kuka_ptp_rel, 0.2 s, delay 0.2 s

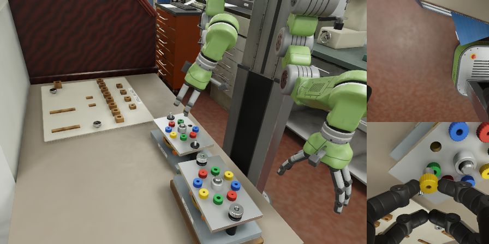R joints -47 -3 70 50 80 165 102, 443 57 136, 22 -29 -93, 79 61 0, 16, tips 18 -15 147, 18 17 147, -18 7 143, -18 -7 143. L joints 44 -21 72 63 116 153 162, 358 468 72, 0 0 -100, 0 -100 0, 126, tips 18 74 147, 18 -74 147, -18 -74 147, -18 74 147. Torso joints 759. Base. Camera 914 590 520, -57 -63 -53, -77 64 7

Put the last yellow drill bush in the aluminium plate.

R: PTP_REL {A1 -0.05, A2 0.58, A3 -2.57, A4 1.73, A5 0.96, A6 -0.96, A7 1.07}
R: GRIP(0.7)
R: SET_thumb({thumb_x 0.0, thumb_y 1.4, thumb_z -0.5})
R: SET_index({index_x 0.0, index_y -3.0, index_z -1.5})
R: SET_middle({middle_x 0.0, middle_y -2.1, middle_z -0.8})
R: SET_ring({ring_x 0.0, ring_y 3.2, ring_z -1.5})
